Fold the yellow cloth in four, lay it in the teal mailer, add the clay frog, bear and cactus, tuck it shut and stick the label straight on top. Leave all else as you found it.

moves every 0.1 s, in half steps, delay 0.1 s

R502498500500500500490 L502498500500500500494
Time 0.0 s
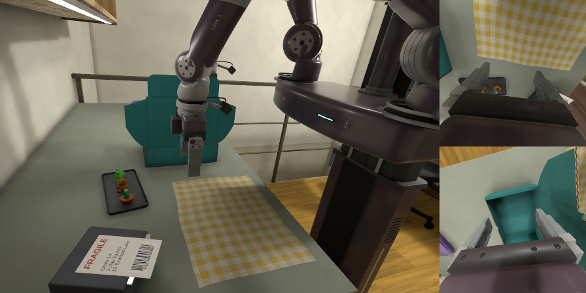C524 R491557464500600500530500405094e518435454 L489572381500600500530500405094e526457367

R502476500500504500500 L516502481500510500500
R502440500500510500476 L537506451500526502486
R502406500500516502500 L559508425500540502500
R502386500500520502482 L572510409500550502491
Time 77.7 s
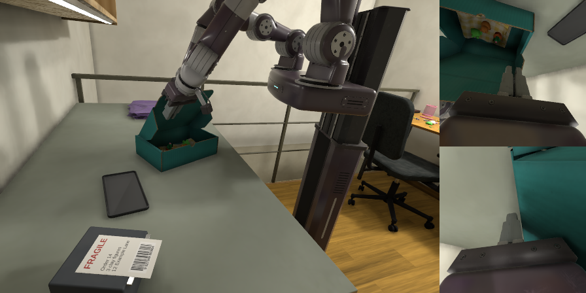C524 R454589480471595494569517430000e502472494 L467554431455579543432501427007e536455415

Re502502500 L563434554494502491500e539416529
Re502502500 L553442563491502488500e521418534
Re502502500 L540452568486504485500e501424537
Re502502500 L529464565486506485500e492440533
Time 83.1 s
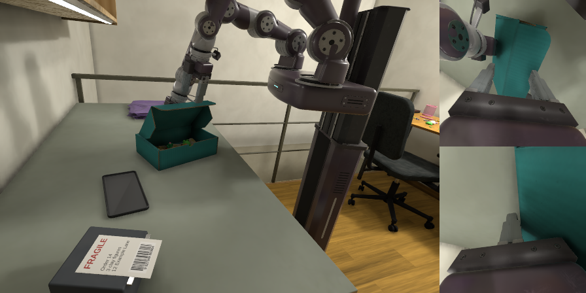C524 R454589480470595494569517430000e502472494 L480546457482597519567526430073e526431436

hold
hold
hold
hold
hold
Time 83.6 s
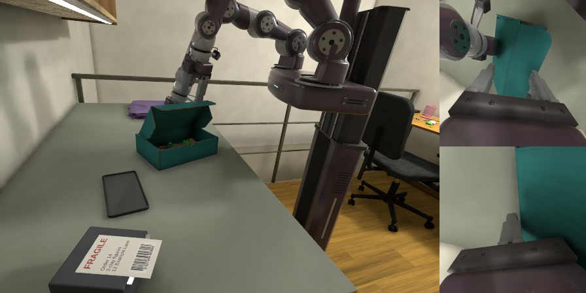C524 R454589480470595494569517430000e502472494 L480546457482597519568526431073e526431436

hold
Re500500500 Le514512497
Re500500500 Le519516495
Le525520494
Le533526492
L502500500e541534490
L507514496500504500500
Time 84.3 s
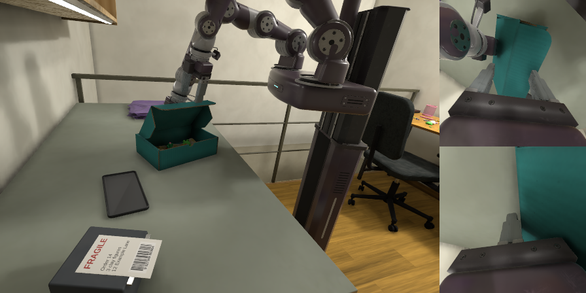C524 R454589480470595494569517430000e502472494 L480546457482597519568526431073e526430436

L512532491500510500500
Re502502500 L517552485e531566484
Re498502500 L520568480e535582483
Re498502500 L529594478e527598485
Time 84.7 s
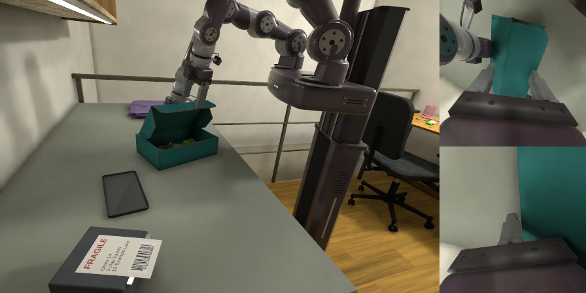C524 R453589480470595494569517430000e502472494 L480550456483597520564526428073e524433436

L534612479
L518592491500502500500
L500558508
L488540518
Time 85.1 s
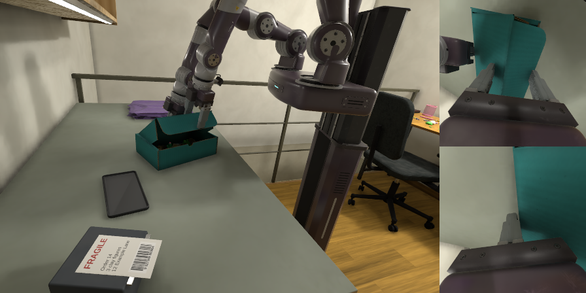C524 R454589480470595494569517430000e502472494 L483568453483596520564526428074e526451434

L483534523
L483528523
L486524518
L491522513
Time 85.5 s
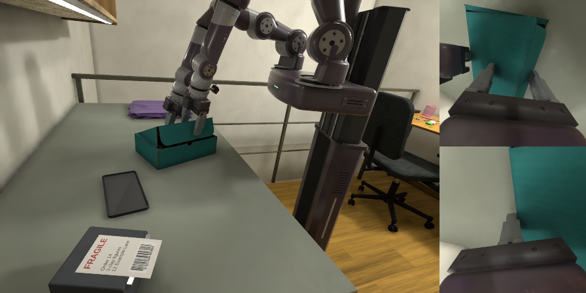C524 R453589480470595494569517429000e502472494 L480575457483597520564526427074e522458437

L499518504
L505516497
L511518493
L511514493
